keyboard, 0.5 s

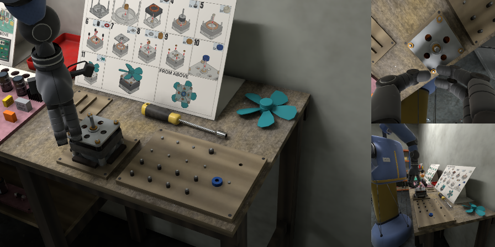R -310 704 889, -1 100 0, 34 0 -94, 8, tips 0 -16 159, 15 15 160, -15 14 160. Camera 766, -5 62 79, 100 7 0

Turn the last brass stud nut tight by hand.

> d3 s5 q45 x8 thumb 0 5 0 index 0 -5 0 middle 0 -5 0
